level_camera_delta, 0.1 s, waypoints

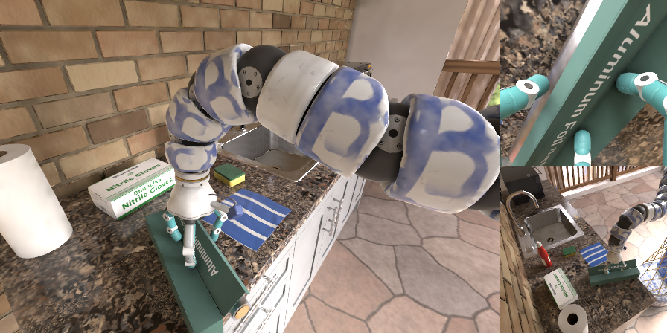R -118 375 337, -10 99 -7, -82 -12 -56, 71, tips 0 -44 146, 39 20 147, -38 20 147. Camera 1345, 0 50 87, 100 1 0

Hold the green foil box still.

R496495497497500505501t500499499i499501500m499501500
